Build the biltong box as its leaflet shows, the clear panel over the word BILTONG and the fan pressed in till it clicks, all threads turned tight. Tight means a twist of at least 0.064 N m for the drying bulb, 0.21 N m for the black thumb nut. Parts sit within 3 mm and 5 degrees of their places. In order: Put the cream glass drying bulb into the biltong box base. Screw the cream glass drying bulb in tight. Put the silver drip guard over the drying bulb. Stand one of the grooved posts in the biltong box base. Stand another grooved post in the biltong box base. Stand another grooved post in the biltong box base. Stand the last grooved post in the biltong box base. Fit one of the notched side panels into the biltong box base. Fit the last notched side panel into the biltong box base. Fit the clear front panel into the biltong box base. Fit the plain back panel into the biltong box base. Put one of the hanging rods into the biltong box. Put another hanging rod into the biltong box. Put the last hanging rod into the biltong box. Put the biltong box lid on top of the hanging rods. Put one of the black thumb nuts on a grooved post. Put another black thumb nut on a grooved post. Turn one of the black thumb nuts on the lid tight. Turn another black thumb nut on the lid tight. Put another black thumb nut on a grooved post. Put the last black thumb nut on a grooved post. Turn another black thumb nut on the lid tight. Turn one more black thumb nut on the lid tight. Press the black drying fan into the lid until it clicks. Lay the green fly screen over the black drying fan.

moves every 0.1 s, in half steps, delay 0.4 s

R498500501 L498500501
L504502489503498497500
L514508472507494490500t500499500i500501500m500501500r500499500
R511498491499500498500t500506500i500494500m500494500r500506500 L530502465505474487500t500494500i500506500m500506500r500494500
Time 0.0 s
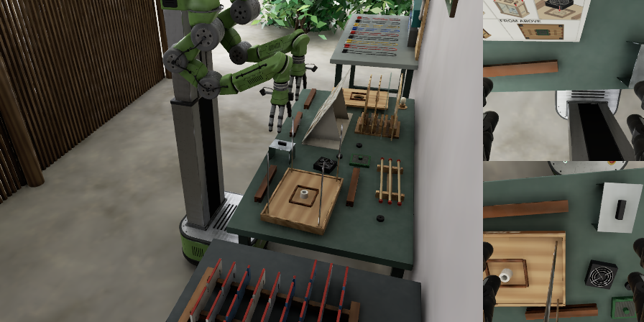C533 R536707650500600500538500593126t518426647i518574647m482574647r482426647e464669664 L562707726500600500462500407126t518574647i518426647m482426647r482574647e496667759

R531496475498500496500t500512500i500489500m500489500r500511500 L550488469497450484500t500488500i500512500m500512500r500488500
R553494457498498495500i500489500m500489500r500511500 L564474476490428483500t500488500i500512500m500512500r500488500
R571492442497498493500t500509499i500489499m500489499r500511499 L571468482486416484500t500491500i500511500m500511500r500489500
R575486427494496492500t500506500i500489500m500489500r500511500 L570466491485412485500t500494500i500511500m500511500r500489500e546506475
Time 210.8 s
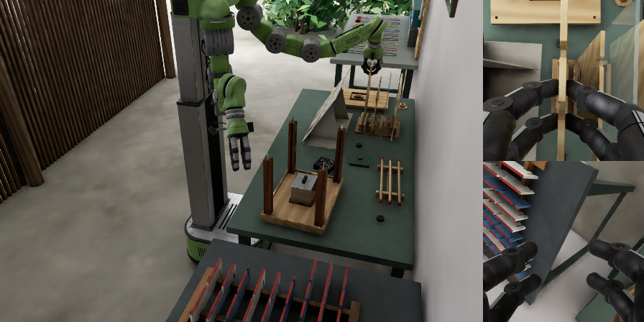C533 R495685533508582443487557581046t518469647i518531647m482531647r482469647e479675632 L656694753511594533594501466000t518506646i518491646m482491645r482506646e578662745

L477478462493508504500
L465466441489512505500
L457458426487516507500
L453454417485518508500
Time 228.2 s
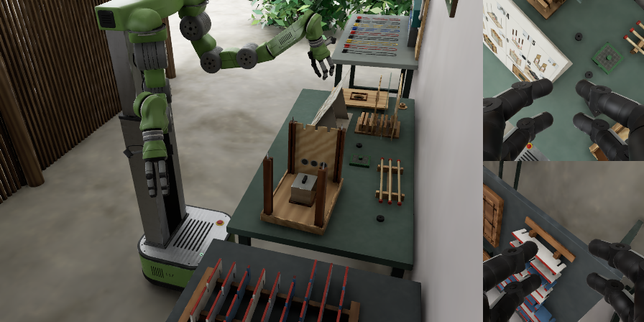C533 R436684501509582443488557581046t518469647i518531647m482531647r482469647e422676600 L589673695532594514539500408020t518518647i518482647m482482647r482518647e508654707

B557509500
B557508501
B555508501
B552508500
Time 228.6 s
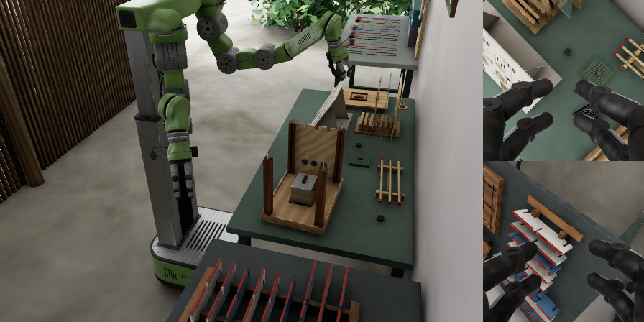C533 R456685497508582443487557581046t518469647i518531647m482531647r482469647e441676596 L609674691531594514539501408020t518518647i518482647m482482647r482518647e526654703

B547508500
B541506500
B534505500
B527504500
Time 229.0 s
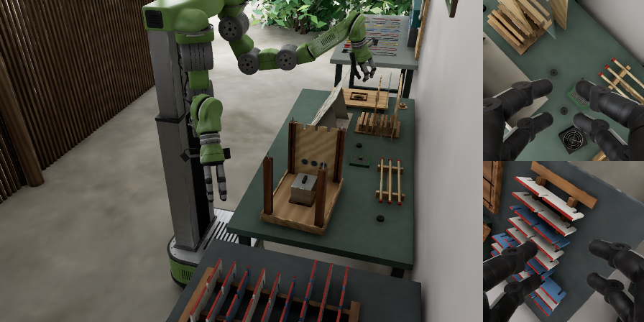C533 R480685493508582443487557581046t518469647i518531647m482531647r482469647e464676592 L633674687531594514539501408020t518518647i518482647m482482647r482518647e549654699

B518503500
B509501500
hold
hold
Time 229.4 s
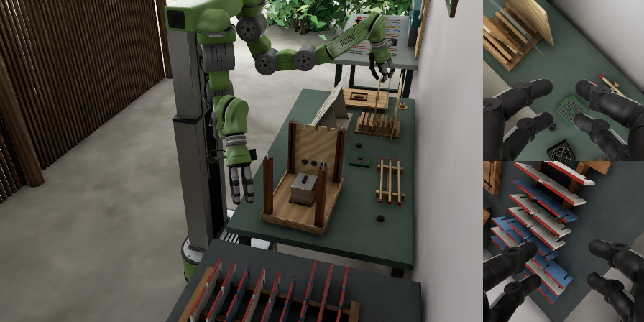C533 R496685490508582443487557581046t518469647i518531647m482531647r482469647e481676588 L649674684531594514539501408020t518518647i518482647m482482647r482518647e567654696

hold
hold
hold
hold
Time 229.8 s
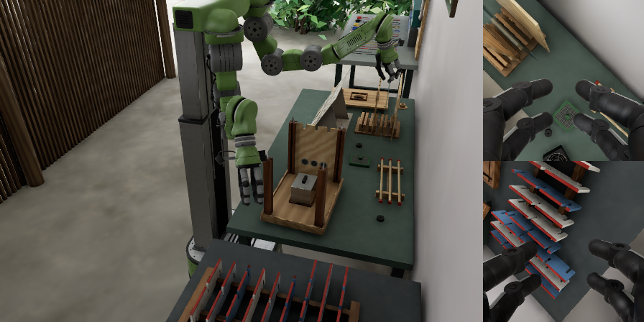C533 R502685489508582443487557581046t518469647i518531647m482531647r482469647e486676588 L655674683531594514539501408020t518518647i518482647m482482647r482518647e571654695

hold
hold
hold
L501506522500494500500
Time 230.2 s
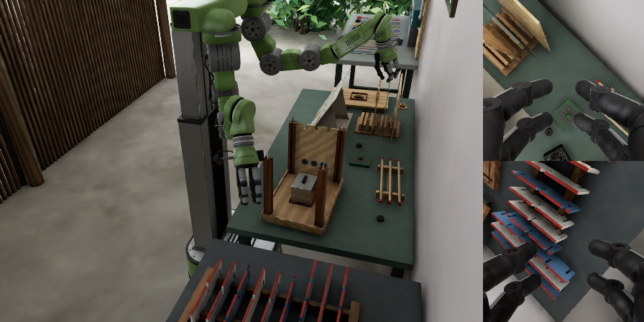C533 R501685489509582443487557581046t518469647i518531647m482531647r482469647e486676587 L654674683531594514539501408020t518518647i518482647m482482647r482518647e572654695

L506516544499486502500
L512526567499476502500
L516530585499470502500
L519534594498468500500
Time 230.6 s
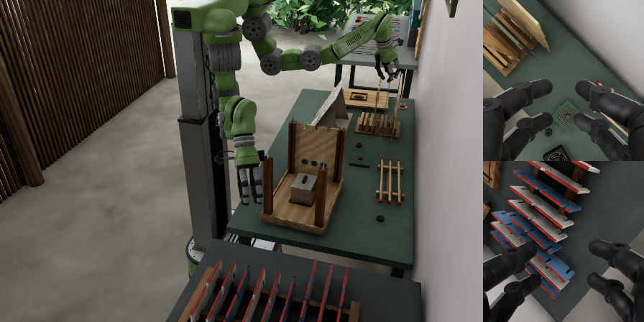C533 R501685489508582443487557581046t518469647i518531647m482531647r482469647e486676587 L655674683531594514539501408020t518518647i518482647m482482647r482518647e572654695

L517534597498468500500
L515534595500466500500
L515534597500466500500
L517534597500466500500
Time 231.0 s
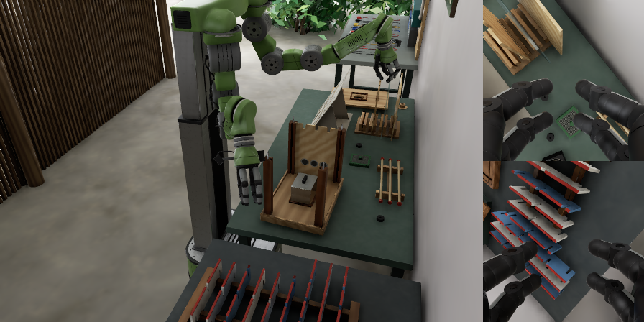C533 R502685488508582443487557581046t518469647i518531647m482531647r482469647e486676587 L657679695527595518553501415020t518518647i518482647m482482647r482518647e574656699

L517536597502466500500
L517536595504466499500
L517536595504468499500
L516532593503468497500
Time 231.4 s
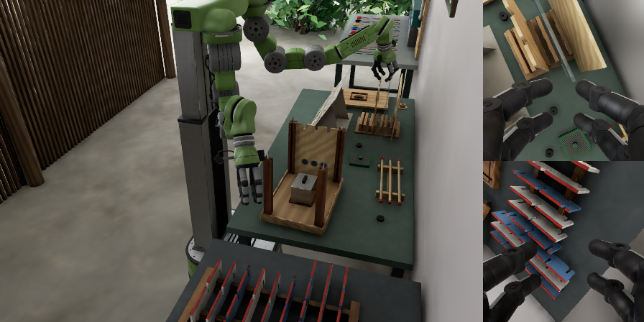C533 R501684489508582443487557581046t518469647i518531647m482531647r482469647e486676587 L660685712522595522569501428020t518518647i518482647m482482647r482518647e577658707

L514530585503470497500
L512524567501476498500
L507516548501484498500
L502506526
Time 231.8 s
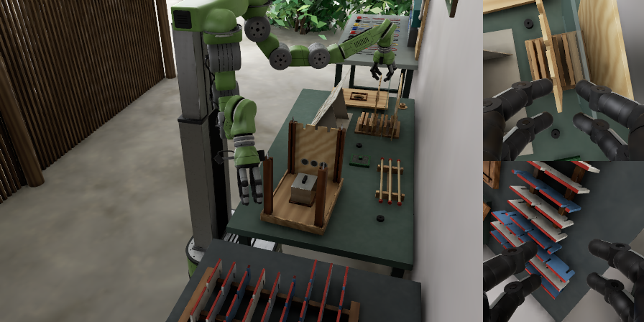C533 R502684489508582443487557581046t518469647i518531647m482531647r482469647e486676587 L665694734515595529586502449020t518518647i518482647m482482647r482518647e582659715

L500500508501498498500
hold
L498498499
hold
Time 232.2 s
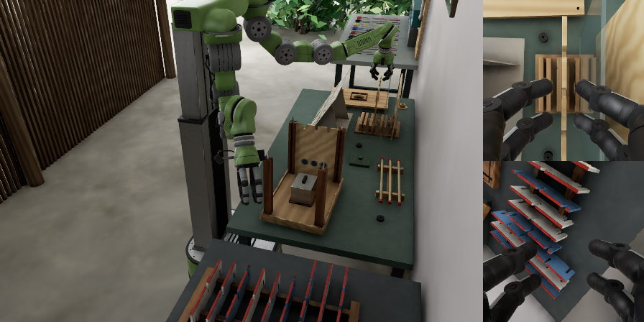C533 R502684489508582443487557581046t518469647i518531647m482531647r482469647e486676587 L668699749510594532594502465020t518518647i518482647m482482647r482518647e586657721

hold
L498500499
hold
hold
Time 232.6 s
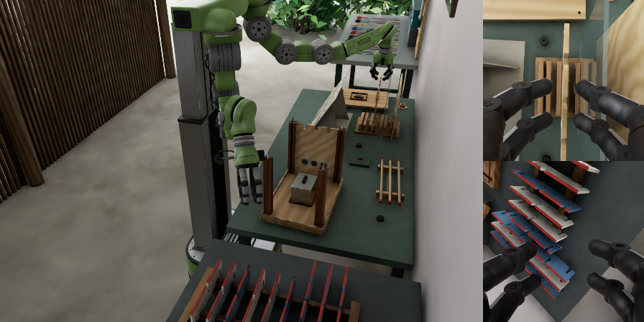C533 R502684489508582443487557581046t518469647i518531647m482531647r482469647e486676587 L668700750510594532594501466020t518518647i518482647m482482647r482518647e586657721

hold
L498514500
L500528500
L500538498
L500538498500500500500
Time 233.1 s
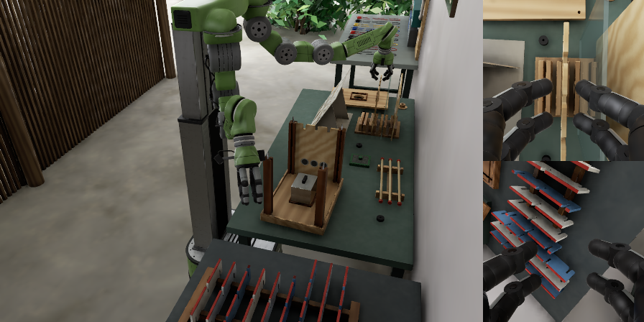C533 R502684489508582443487557581046t518469647i518531647m482531647r482469647e486676587 L668700749511594532594501466020t518518647i518482647m482482647r482518647e586657721

L498536500
L498530500
L496516501
L496506501
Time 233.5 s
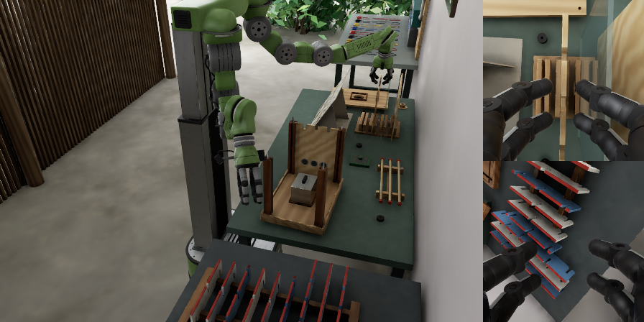C533 R502684489508582443487557581046t518469647i518531647m482531647r482469647e486676587 L668706749510594532594501466020t518518647i518482647m482482647r482518647e586659721

hold
hold
Lt500495500i500505500m500505500r500495500
hold
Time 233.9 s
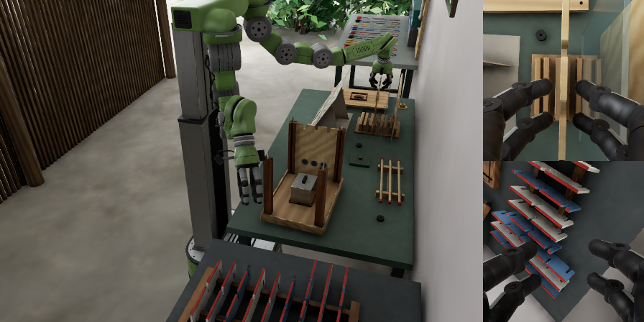C533 R502684489508582443487557581046t518469647i518531647m482531647r482469647e486676587 L668711749510594533594502466020t518518647i518482647m482482647r482518647e585661721

L498498500t500495500i500505500m500505500r500495500
Lt500495500i500505500m500505500r500495500
Lt500495500i500505500m500505500r500495500
Lt500495500i500505500m500505500r500495500
Lt500495500i500505500m500505500r500495500
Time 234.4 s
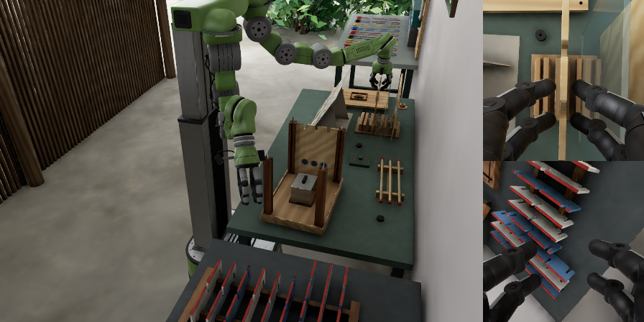C533 R502684489508582443487557581046t518469647i518531647m482531647r482469647e486676587 L668711749510594533594501466013t518514647i518486647m482486647r482514647e585662721

Lt500499499i500502499m500502499r500498499
Lt500487493i500519490m500519490r500481490
Lt500476485i500535477m500535477r500466477
Lt500469479i500543467m500543467r500458467
Lr500459468
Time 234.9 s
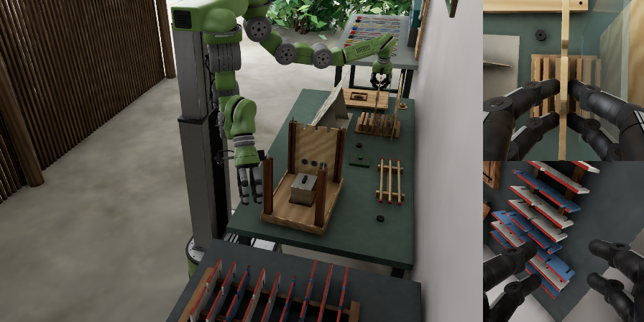C533 R502684489508582443487557581046t518469647i518531647m482531647r482469647e486676587 L668711749510594533594501466003t518509647i518490648m482490648r482509647e585661721

L498488500i500541469
L498472500t500471481
L498460500
R498500500 L496456501
L498450500
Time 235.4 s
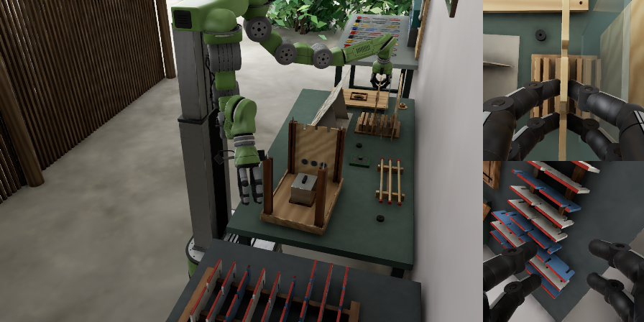C533 R502684489508582443487557581046t518469647i518531647m482531647r482469647e486676587 L668711749510594533594502466000t518507645i518492646m482492646r482507646e585662721

L498448500
L498448499
L496456499
L498468500
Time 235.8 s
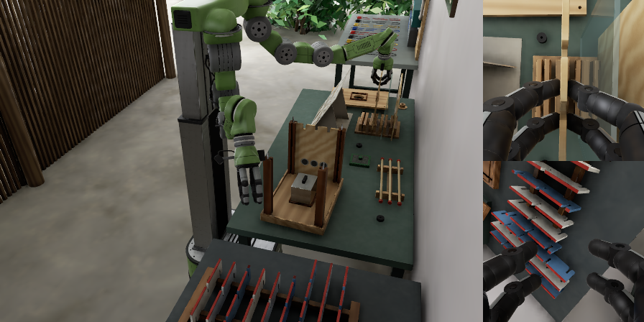C533 R502684489508582443487557581046t518469647i518531647m482531647r482469647e486676587 L668705749510594533594501466000t518507645i518492646m482492646r482507646e586659721

L498484500
L496494501
L496498501
hold
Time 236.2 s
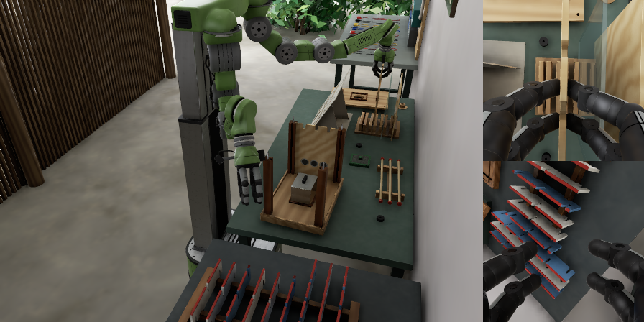C533 R502684489508582443487557581046t518469647i518531647m482531647r482469647e486676587 L668695749511594532594501466000t518507645i518492646m482492646r482507646e587655721

L489496490500502502500
L475492471503508503500
L456486447503516505500
L441482426504522507500
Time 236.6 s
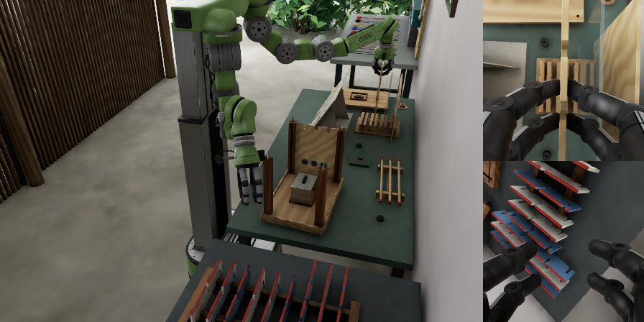C533 R502684489508582443487557581046t518469647i518531647m482531647r482469647e486676587 L668694749510594533594501466000t518507645i518492646m482492646r482507646e587653721

L433480411504526507500
L430480408504528509500
L433480403504530509500
L443482399504530509500
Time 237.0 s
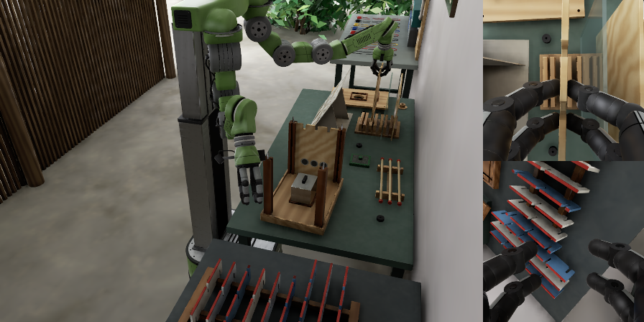C533 R502684489508582443487557581046t518469647i518531647m482531647r482469647e486676587 L664693744510594533592504461000t518507645i518492646m482492646r482507646e584656718

L452484396502532508500
L458484395501534506500
Re500502500 L465482389499536504500e466482461
L473480387499536502500
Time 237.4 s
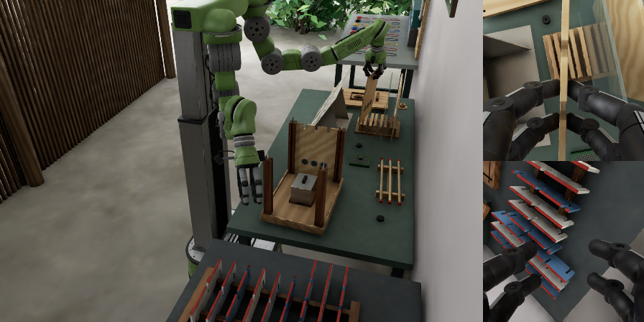C533 R502685489508582443487557581046t518469647i518531647m482531647r482469647e486676587 L652689728513593534584508446000t518507645i518492646m482492646r482507646e572661709

L479478388496536501500
L486478390496538501500
L494472390496538499500
L499466391495538497500
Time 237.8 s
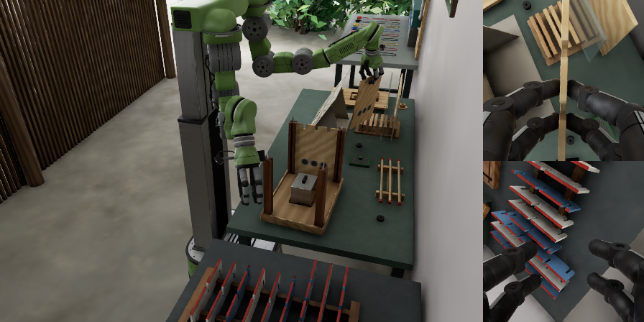C533 R502685489508582443487557581046t518469647i518531647m482531647r482469647e486676587 L643686706517593532568512428000t518507645i518492646m482492646r482507645e563659701

L502460397495538495500
L504452398494538493500
L506444404494536493500
L504436406494536493500
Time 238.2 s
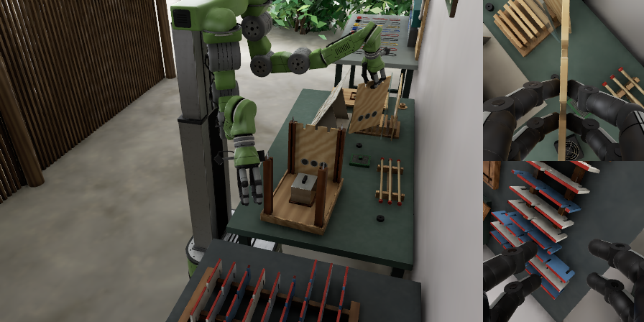C533 R502685489508582443487557581046t518469647i518531647m482531647r482469647e486676587 L640681680526594524544511411000t518507645i518492646m482492646r482507645e560656692

L504428413495534495500
L499422418495532495500
L496414423495532495500
L493410428495530497500
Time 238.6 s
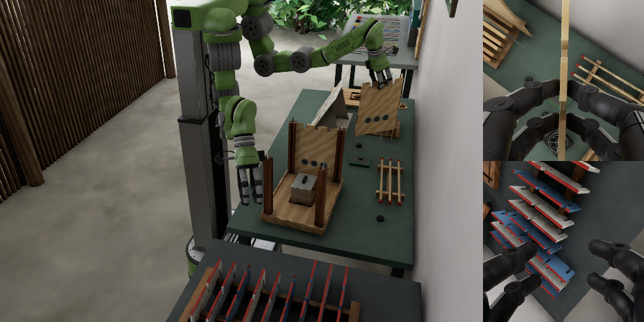C533 R502685488508582443487557581046t518469647i518531647m482531647r482469647e486676587 L641672658534593514519507402000t518507645i518492646m482492646r482507645e562651684

L490406434495528497500
L485404438496526499500
L480402443496524499500
L475398448496522501500
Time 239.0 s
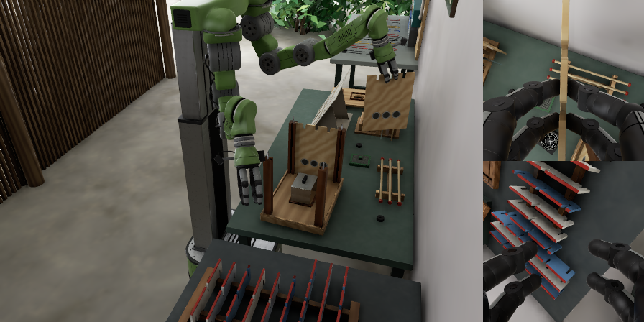C533 R502685488508582443487557581046t518469647i518531647m482531647r482469647e486676587 L641659641538592504499505400000t518507645i518492646m482492646r482507645e564640676

L474396453496522501500
L473398455498520500500
L477412462498518500500
L481432472498514500500
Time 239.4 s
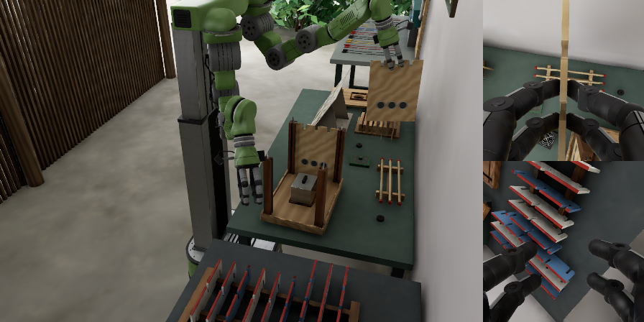C533 R502685488508582443487557581046t518469647i518531647m482531647r482469647e486676588 L639638625539592494478503403000t518507645i518492646m482492646r482507645e566624670

L488456484
L493478496498504499500i500541468r500460470
hold
hold
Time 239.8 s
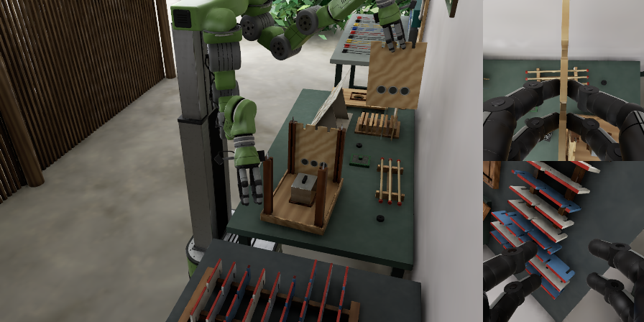C533 R502685488508582443487557581046t518469647i518531647m482531647r482469647e486676588 L634618615536593488464502407000t518507645i518492646m482492646r482507645e565605665

hold
hold
hold
L498496507
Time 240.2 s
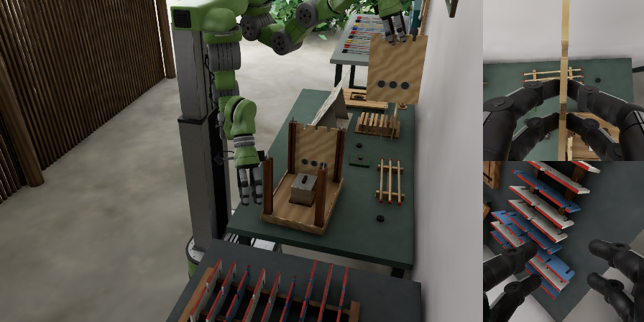C533 R502685488508582443487557581046t518469647i518531647m482531647r482469647e486676588 L632613612535592486461501408000t518507645i518492646m482492646r482507646e565600664

hold
hold
hold
B499500500
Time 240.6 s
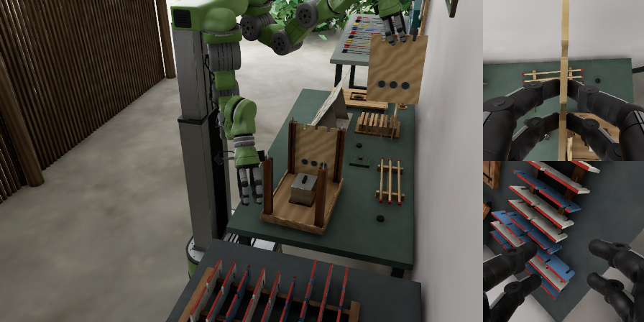C533 R502685488508582443487557581046t518469647i518531647m482531647r482469647e486676588 L632613612536592486461501408000t518507645i518492646m482492646r482507646e565601664

B493497500
B480493500
B466488500
B453484500
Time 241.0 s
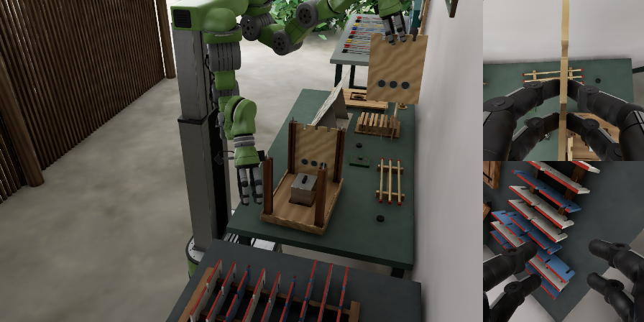C533 R502685489508582443487557581046t518469647i518531647m482531647r482469647e486676588 L632613612536592486461501408000t518507645i518492646m482492646r482507646e565601665

B445480500
L482492504 B441479500
B442479500
B447481500
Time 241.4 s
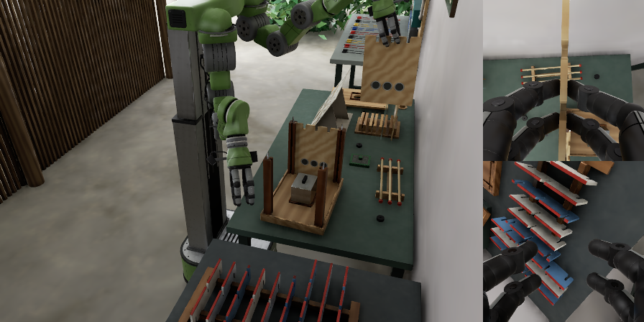C533 R493685488508582443487557581046t518469647i518531647m482531647r482469647e478676588 L625614612535593486461501408000t518507645i518492646m482492646r482507646e557600665

B456484500
B468489500
B482494500
B492496500
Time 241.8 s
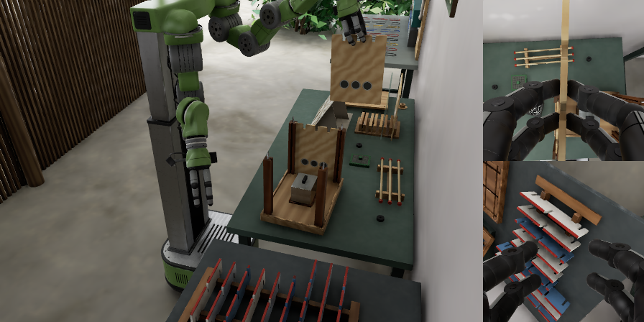C533 R465685488509582443488557581046t518469647i518531647m482531647r482469647e454676587 L595612612536592485460501408000t518507645i518492646m482492646r482507646e532600665

B492491500
B484482500
B475471500
B467463500
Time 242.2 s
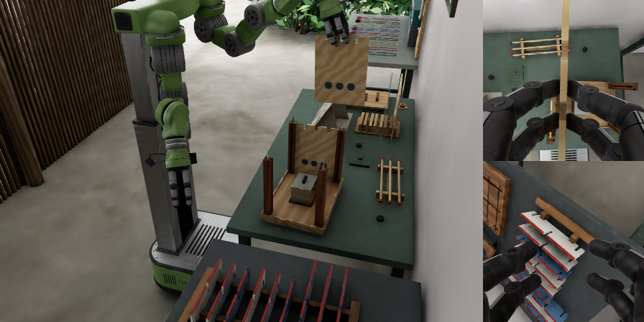C533 R453684488509582443488557581046t518469647i518531647m482531647r482469647e439676587 L583612612536592485461501408000t518507645i518492646m482492646r482507646e518601665

B461456500
B457452500
B455450500
B456451501
